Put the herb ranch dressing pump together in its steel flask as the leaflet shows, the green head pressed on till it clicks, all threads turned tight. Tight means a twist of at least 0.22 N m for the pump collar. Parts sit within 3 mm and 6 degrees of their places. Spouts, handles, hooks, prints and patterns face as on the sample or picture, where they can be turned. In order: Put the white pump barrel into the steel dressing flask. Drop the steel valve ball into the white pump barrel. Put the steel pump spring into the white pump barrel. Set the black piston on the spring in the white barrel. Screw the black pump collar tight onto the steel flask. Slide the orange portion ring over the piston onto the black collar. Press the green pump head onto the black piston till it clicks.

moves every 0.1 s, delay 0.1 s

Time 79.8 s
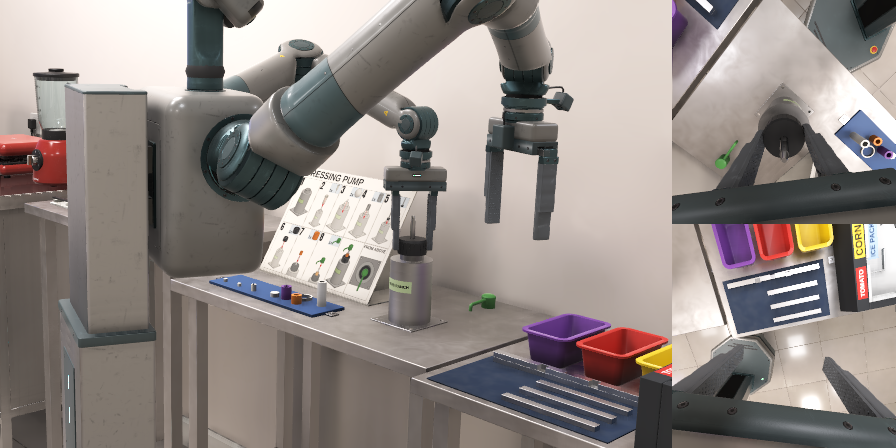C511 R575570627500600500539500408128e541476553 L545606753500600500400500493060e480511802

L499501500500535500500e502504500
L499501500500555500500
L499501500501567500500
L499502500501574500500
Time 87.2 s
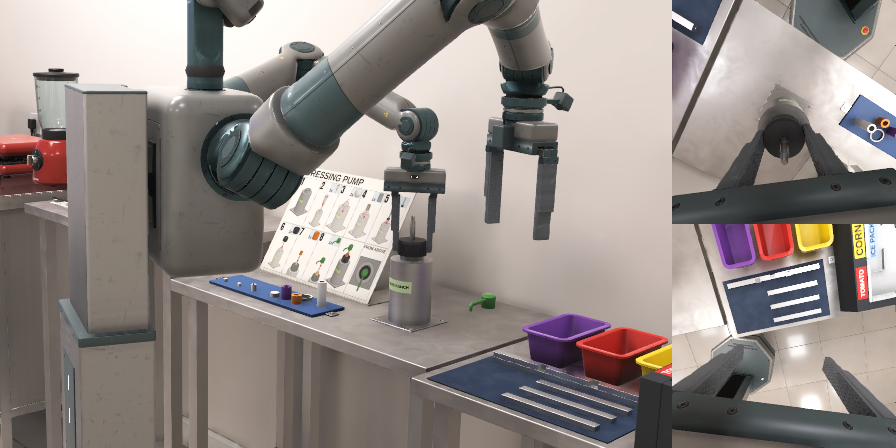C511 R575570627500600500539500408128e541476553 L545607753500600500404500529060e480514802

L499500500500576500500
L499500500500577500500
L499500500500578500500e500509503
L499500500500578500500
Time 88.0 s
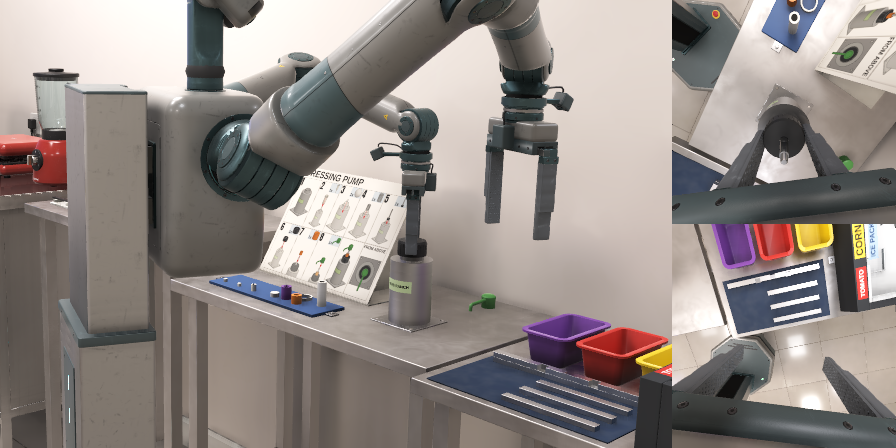C511 R575570627500600500539500408128e541476553 L545607753500600500535500594060e479520804

L499500500500578500500
L499500500500578500500e501507501
L499500500500578500500
L499500500500578500500
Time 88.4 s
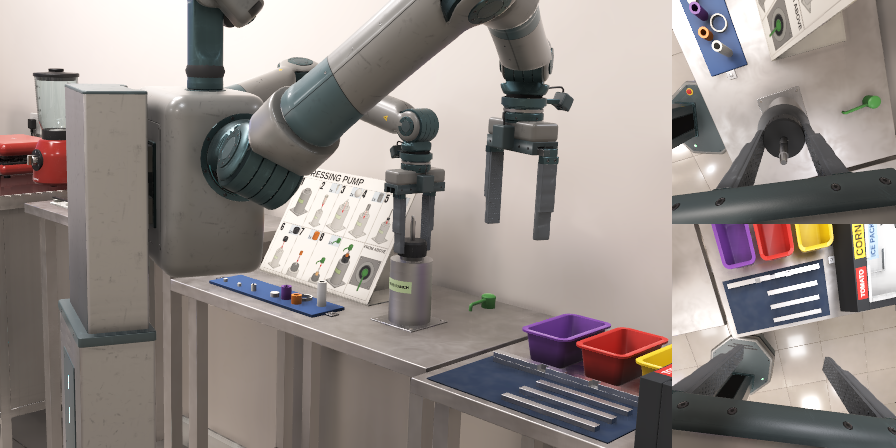C511 R575570627500600500539500408128e541476553 L545607753500600500592500538060e479521805

L499500500500578500500e501507501
L499500500500578500500
L499500500500578500500
L499500500500578500500e501507501
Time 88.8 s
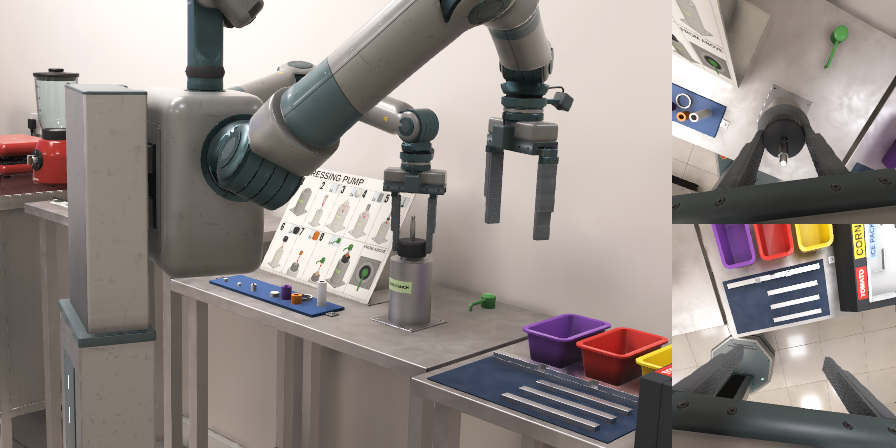C511 R575570627500600500539500408128e541476553 L545608753500600500591500458060e479524805

L499500500500577500500
L499500500500573500500
L499500500500564500500e500504501
L499500500500545500500
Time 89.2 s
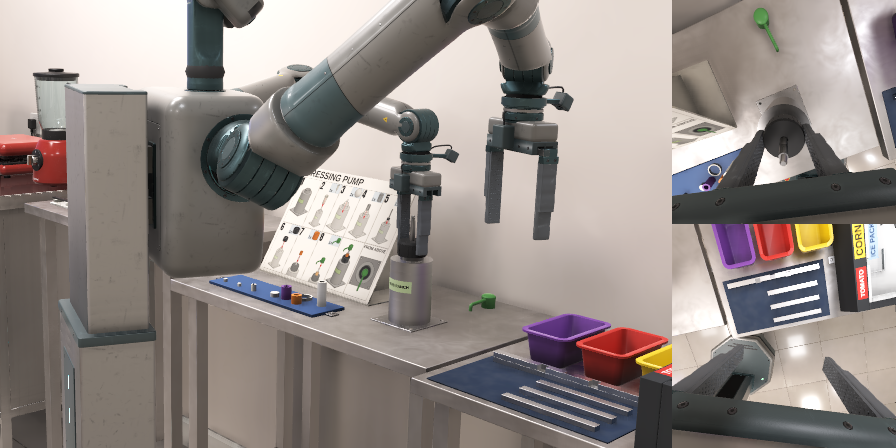C511 R575570627500600500539500408128e541476553 L545608753500600500532500405060e479526806

L499499500500526500500
hold
hold
hold
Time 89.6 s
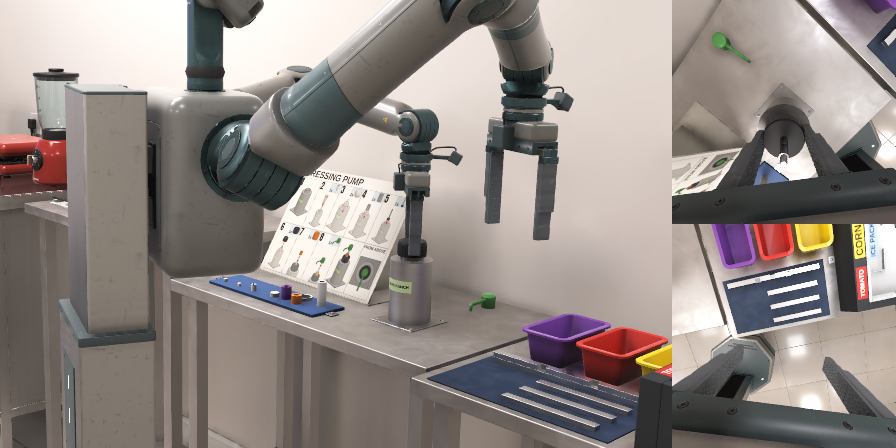C511 R575570627500600500539500408128e541476553 L545608753500600500503500400060e479526806

hold
L499499500500500500514
hold
hold
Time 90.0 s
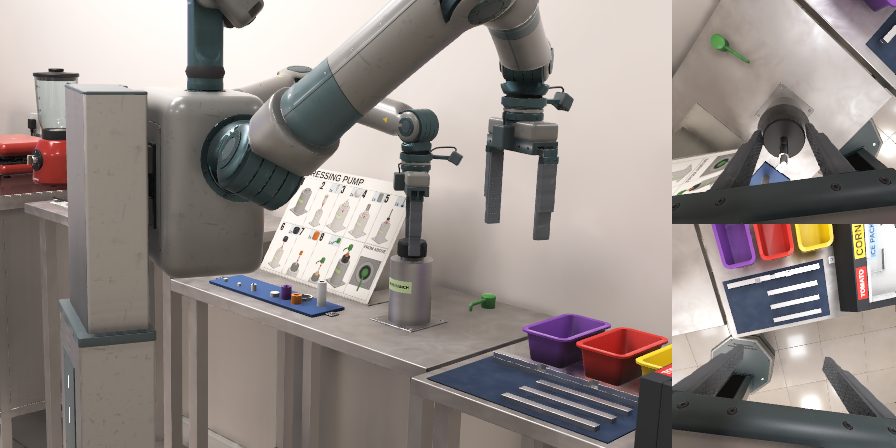C511 R575570627500600500539500408128e541476553 L545608753500600500502500400074e479526806

hold
L498500499500497500500
L498500499500483500500
L498500499500465500500
L499499500500447499500
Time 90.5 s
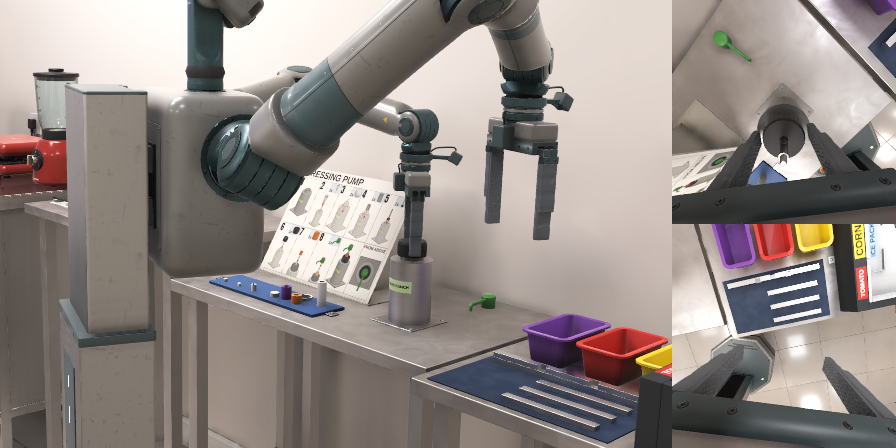C511 R575570627500600500539500408128e541476553 L545608753500600500516500401074e479526806

L499499500500434499500e502496498
L499499500500427500500
L499499500500424500500
L499499500500423500500e501492498
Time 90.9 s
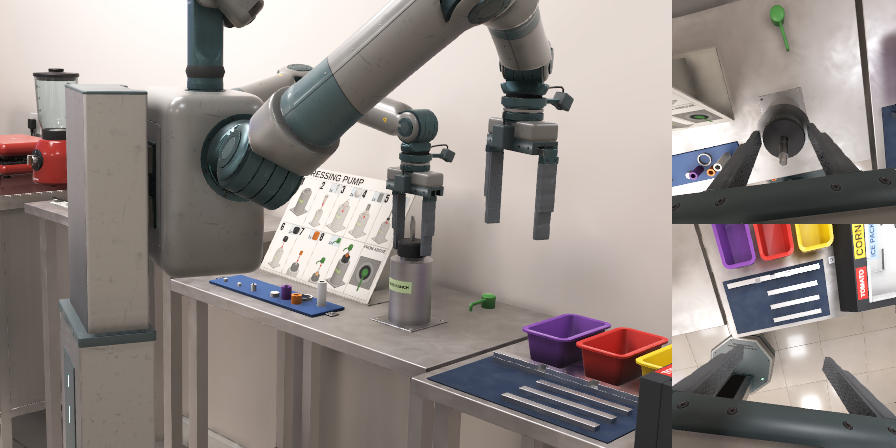C511 R575570627500600500539500408128e541476553 L545608753500600500577500436074e479524805

L499499500500422500500
L499499500500422499500
L499499500500422500500
L499499500500422499500e501493498
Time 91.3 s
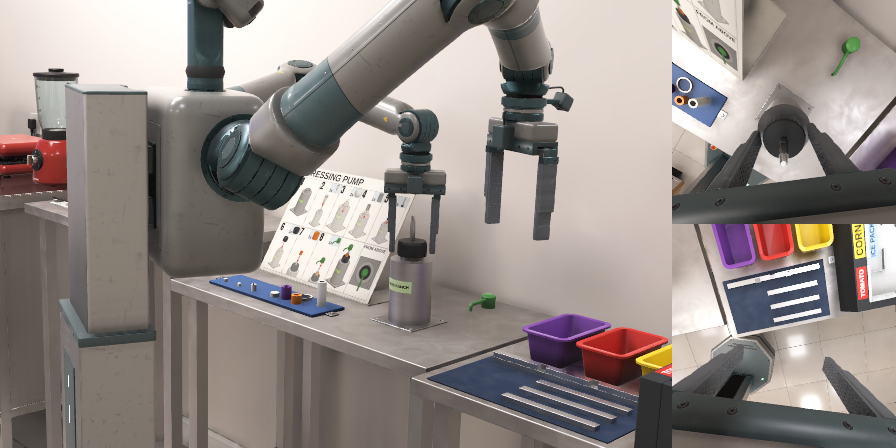C511 R575570627500600500539500408128e541476553 L545608753500600500599500514074e479522805

L499499500499422500500
L499499500500422499500
L499499499500422500500e502493497
L499499499500422500500
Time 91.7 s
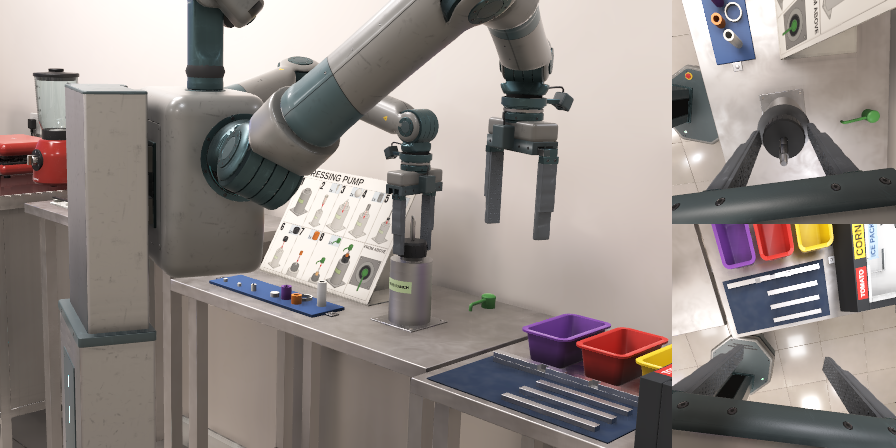C511 R575570627500600500539500408128e541476553 L545608753500600500557500582074e479520804

L499499500500422500500
L499499500500422500500e502492497
L499499500500422500500
L499499500500422500500e502489496
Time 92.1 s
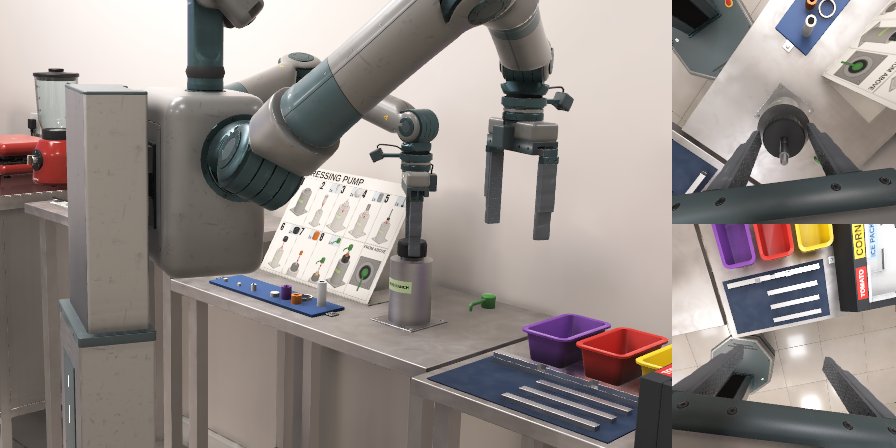C511 R575570627500600500539500408128e541476553 L545608753500600500478500598074e480517803

L499499500500422499500
L499499500500422499500
L499499499500423500500e502491496
L499499500500428500500
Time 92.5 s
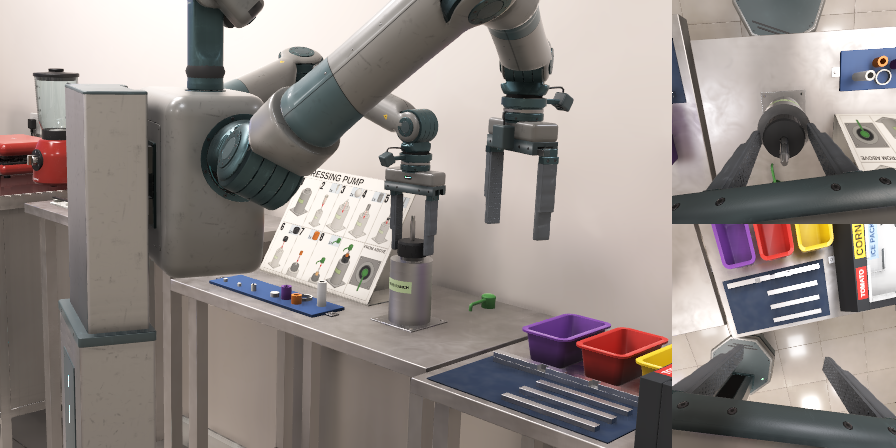C511 R575570627500600500539500408128e541476553 L545608753500600500413500550074e480515803

L499499500500436500500
L499499500500455500500
hold
L499499500500489500500
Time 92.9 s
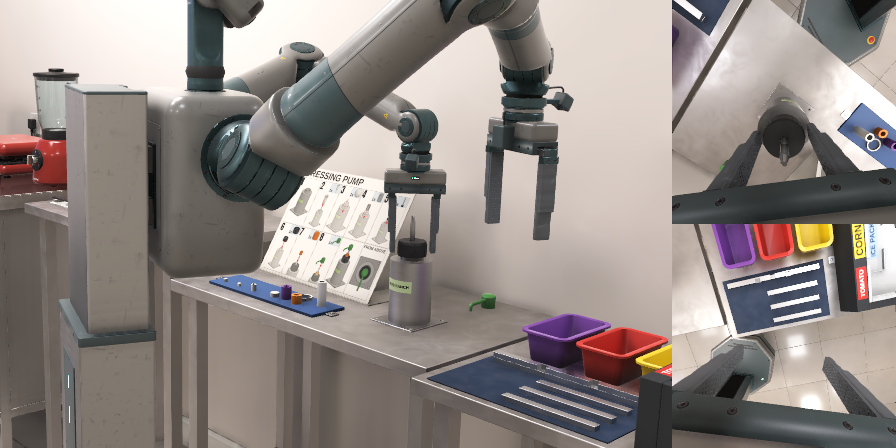C511 R575570627500600500539500408128e541476553 L545608753500600500400500496074e480513802

L499499500
hold
hold
L499499500500500500460
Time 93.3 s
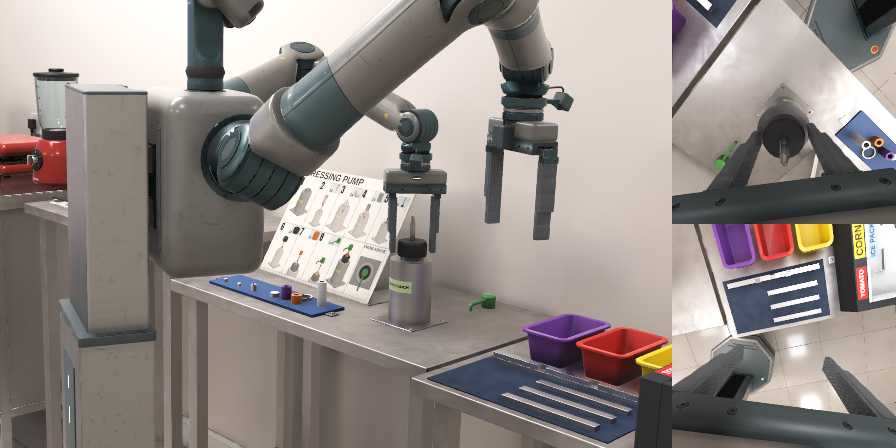C511 R575570627500600500539500408128e541476553 L545608753500600500400500493074e480512802

L499499500500500500460
L499499500500500500460
L499499500500500500490
L499499500500503500490
L499499500500517500490
L499499500500535500500e501504501
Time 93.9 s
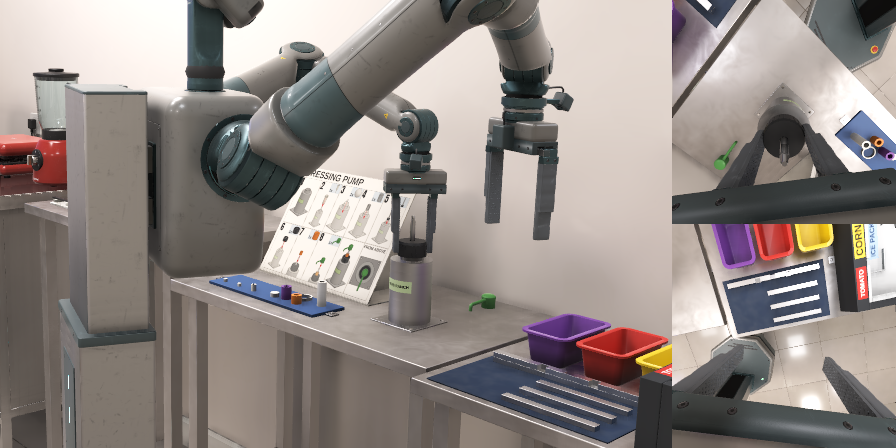C511 R575570627500600500539500408128e541476553 L545608753500600500400500494060e480513802

L499499500500554500500
L499499500500566500500
L499499500500573500500e501508502
L499499500500576500500
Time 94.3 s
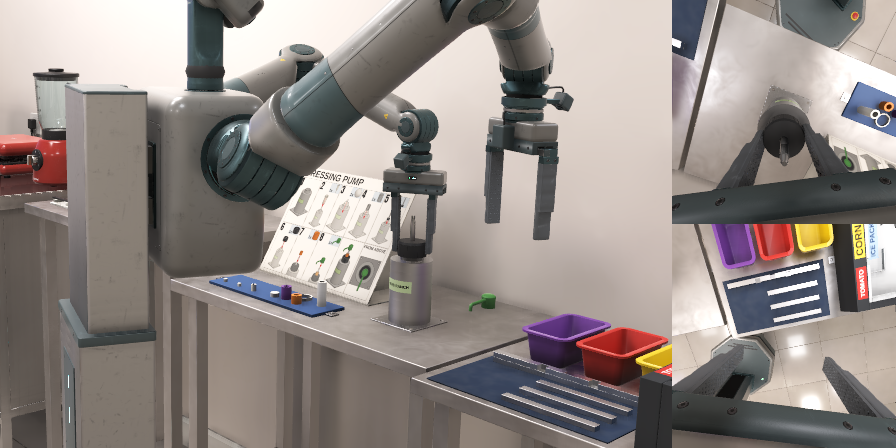C511 R575570627500600500539500408128e541476553 L545608753500600500412500547060e480515803

L499499500500577500500
L499499500500578500500
L499499500500578500500e501509502
L499499500500578500500
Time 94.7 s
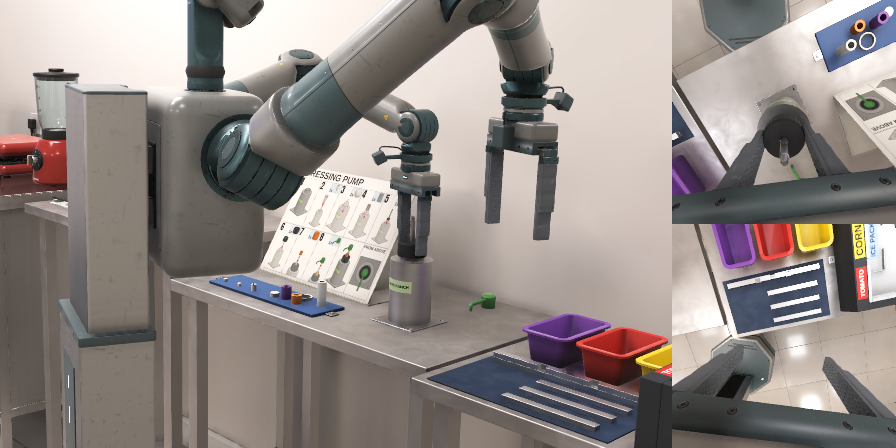C511 R575570627500600500539500408128e541476553 L545608753500600500474500596060e479518804

L499499500500578500500
L499499500500578500500e501509502
L499499500500578500500
L499499500500578499500
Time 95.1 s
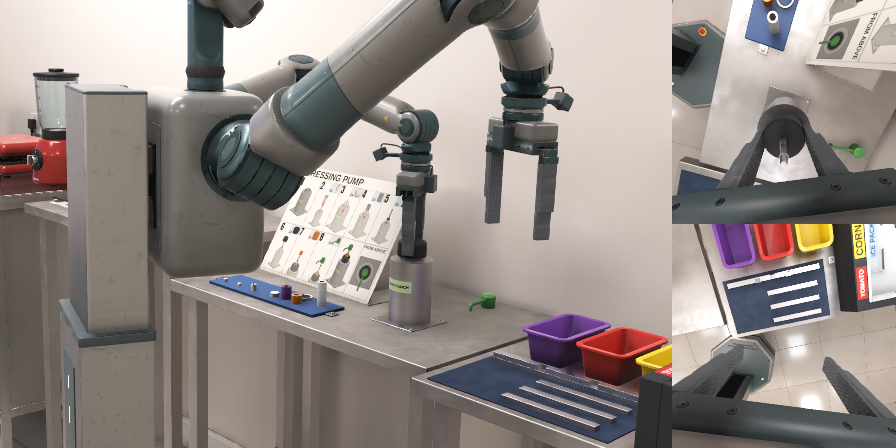C511 R575570627500600500539500408128e541476553 L545608753500600500553500585060e479520804

L499499500500578499500e501507501
L499499500500578499500
L499499500500578499500
L499499500500578500500e501507501
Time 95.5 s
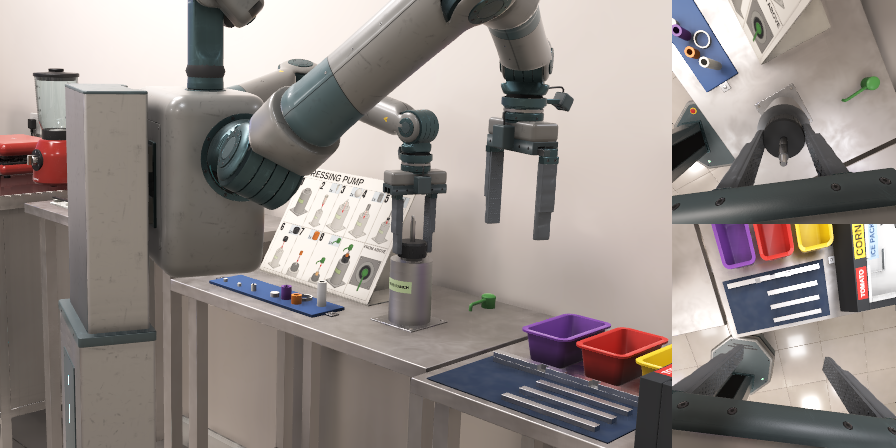C511 R575570627500600500539500408128e541476553 L545608753500600500598500518060e479523805

L499499500500578500500
L499499500500578499500
L499499500500578499500e500506501
L499499500500577500500
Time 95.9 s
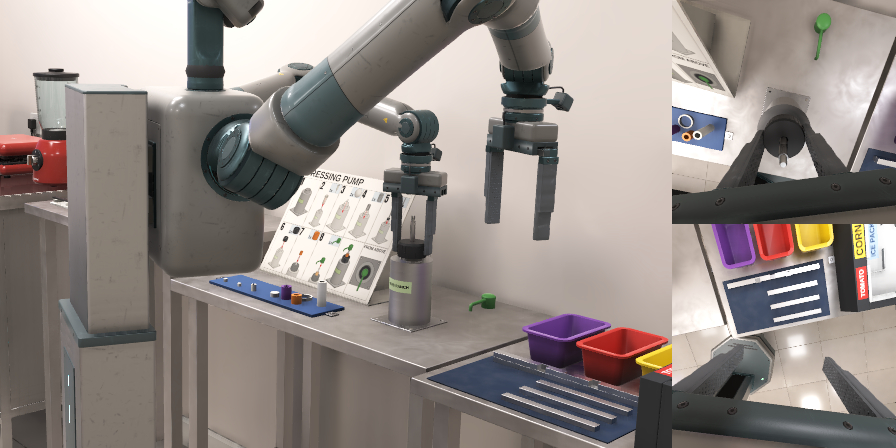C511 R575570627500600500539500408128e541476553 L545608753500600500580500440060e479525805

L499499500500573500500
L499499500500564500500
L499499500500545500500e501503500
L499499500500526500500
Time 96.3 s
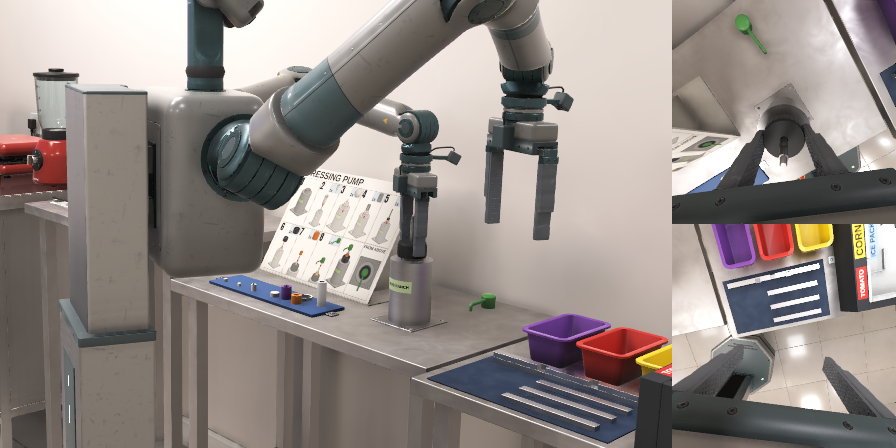C511 R575570627500600500539500408128e541476553 L545608753500600500517500402060e479526806

hold
hold
hold
hold
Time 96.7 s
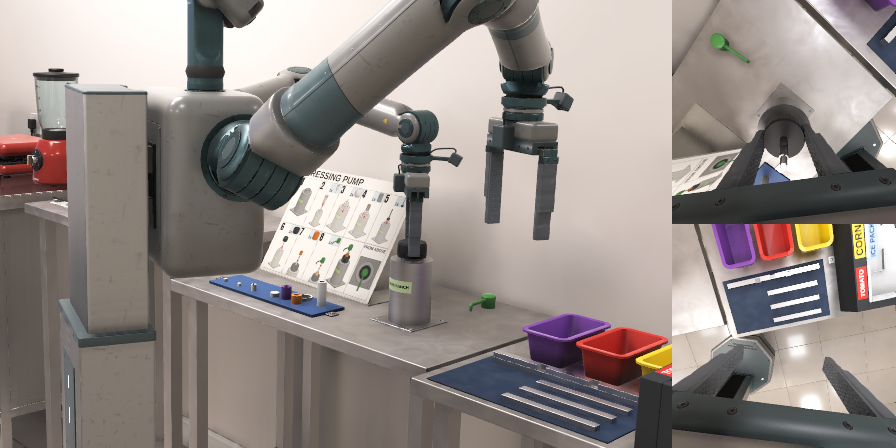C511 R575570627500600500539500408128e541476553 L545608753500600500502500400060e479526806

L499499500500500500514
hold
hold
hold
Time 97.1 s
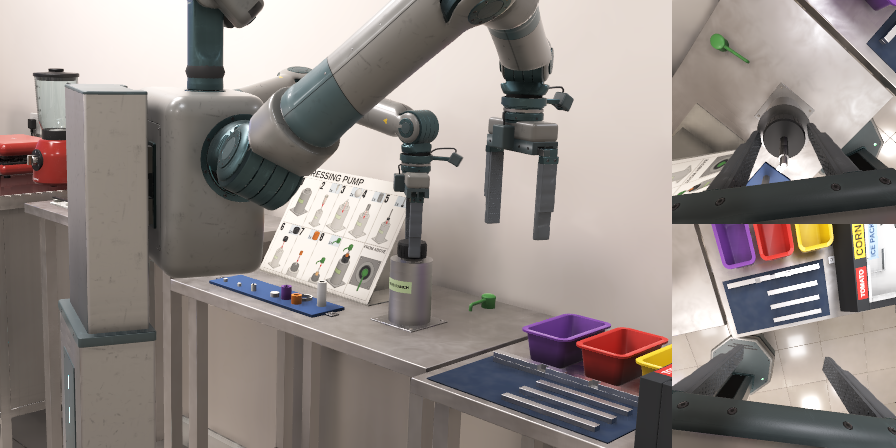C511 R575570627500600500539500408128e541476553 L545608753500600500502500400074e479526806

L498499499500497500500
L498499499500483500500
L499499499500465500500
L499499500500446499500e501497499
L499499500500434499500
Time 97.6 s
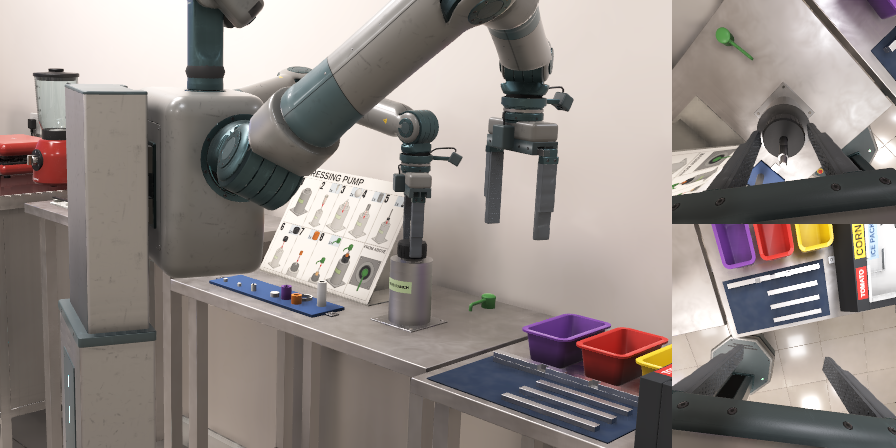C511 R575570627500600500539500408128e541476553 L545608753500600500522500402074e479526806

L499499500500427499500e500494499
L499500500499424500500
L499499500499423500500e501493498
L499499500499422500500
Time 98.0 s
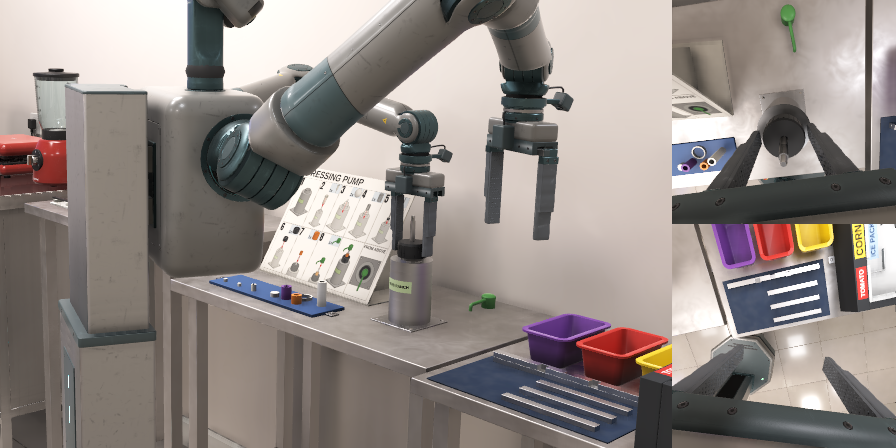C511 R575570627500600500539500408128e541476553 L545608753500600500583500445074e479524805

L499499500500422500500
L498499500500422500500
L499499500500422500500e502492497
L499499500500422500500
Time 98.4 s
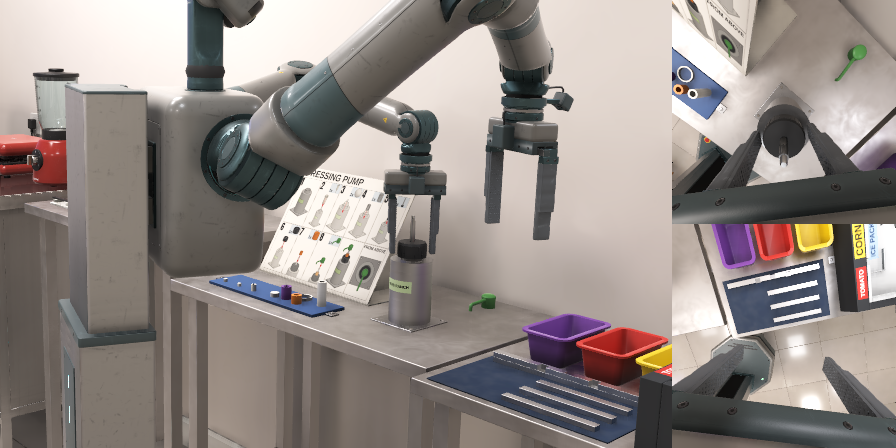C511 R575570627500600500539500408128e541476553 L545608753500600500597500524074e479522805

L499499499500422500500
L499499499500422500500
L499499500500422500500e502493497
L499499500500422500500
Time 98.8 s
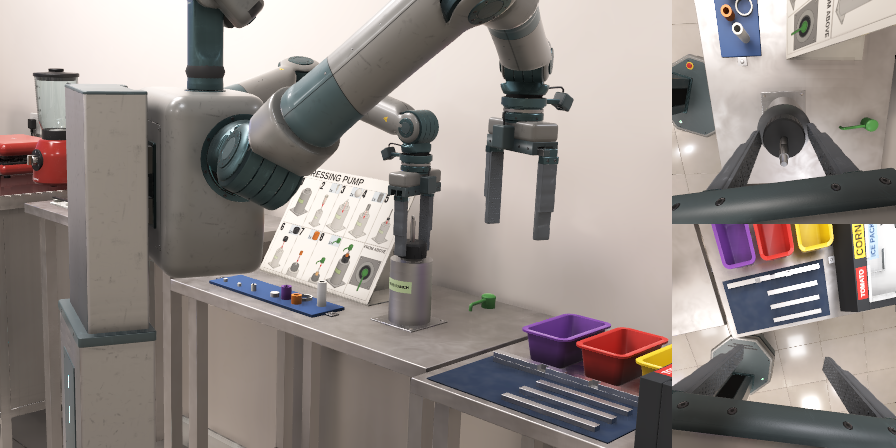C511 R575570627500600500539500408128e541476553 L545608753500600500548500588074e480520804

L499499500500422499500
L499499499500422499500e502492497
L498500500500422500500
L499499500500422500500
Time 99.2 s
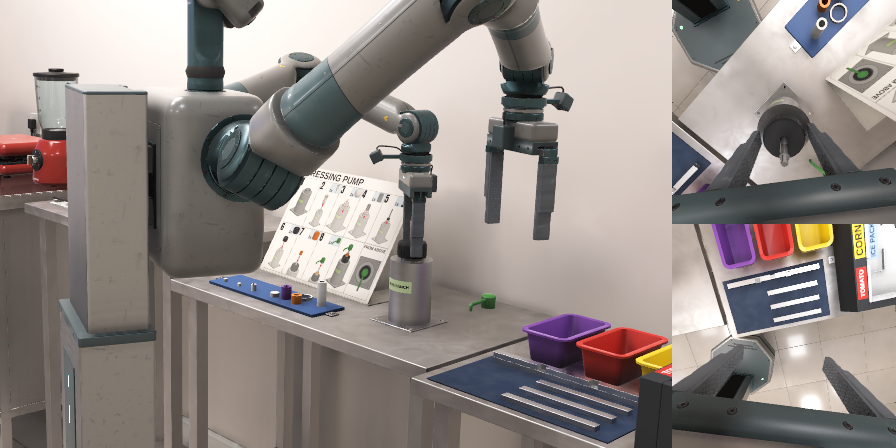C511 R575570627500600500539500408128e541476553 L545608753500600500468500595074e480517803

L499499500500422500500e504492495
L499499500500423500500
L499499500500428500500e502488495
L499499500500436500500
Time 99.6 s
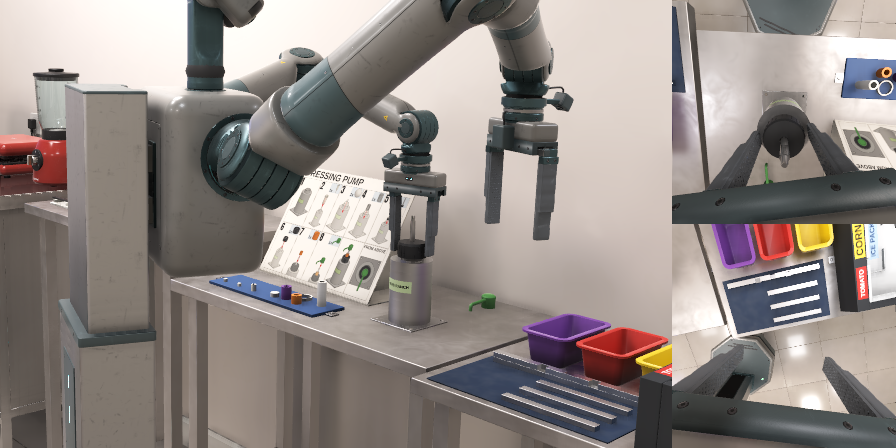C511 R575570627500600500539500408128e541476553 L545608753500600500409500541074e480514802

L499499500500455500500
L499499500500474500500
hold
hold
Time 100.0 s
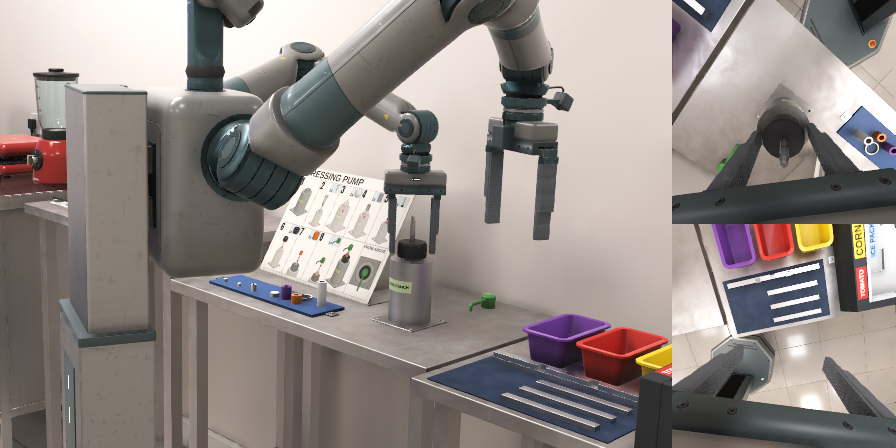C511 R575570627500600500539500408128e541476553 L545608753500600500400500494074e480512802

hold
hold
L499499500500500500460
L499499500500500500460
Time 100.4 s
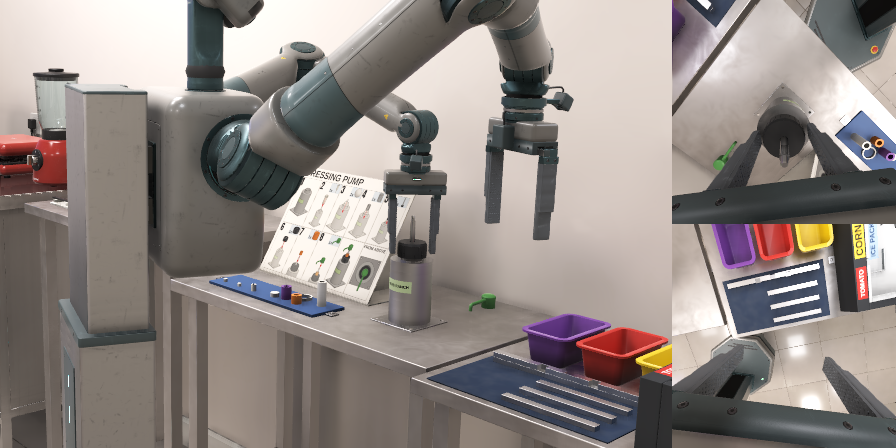C511 R575570627500600500539500408128e541476553 L545608753500600500400500493069e480512802

L499499500500500500460
L499499500500500500490
L499499500500503500490
L499499500500517500490
L499499500500534500500
